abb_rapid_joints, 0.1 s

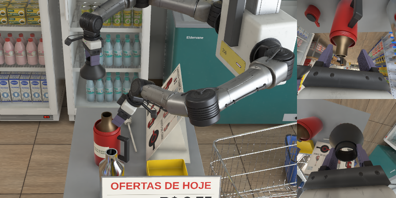R joints 99 41 -104 82 98 -83 -149, 610 -280 366, 0 0 -100, 13 -99 0, 53. L joints 85 24 -105 100 -124 53 -124, 567 14 254, 43 -29 -85, 55 83 0, 70. Torso joints 475. Base. Camera 958 1407 1281, -29 -79 -54, -95 32 4
T_ROB_R: MoveAbsJ [99.1,41.4,-104.0,81.8,97.8,-83.2,-148.5], vmax, fine, tool0;
T_ROB_R: g_MoveTo 52.5;
T_ROB_L: MoveAbsJ [85.0,24.5,-104.8,99.8,-124.0,53.4,-124.5], vmax, fine, tool0;
T_ROB_L: g_MoveTo 69.8;
Set_torso [474.6];
Set_base [0.0,0.0,0.0];

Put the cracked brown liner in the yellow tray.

T_ROB_R: MoveAbsJ [99.4,42.8,-104.4,81.6,97.9,-83.2,-147.6], vmax, fine, tool0;
T_ROB_R: g_MoveTo 42.6;
T_ROB_L: MoveAbsJ [87.8,17.8,-102.9,92.1,-115.2,59.9,-123.6], vmax, fine, tool0;
Set_base [0.0,-0.1,0.0];
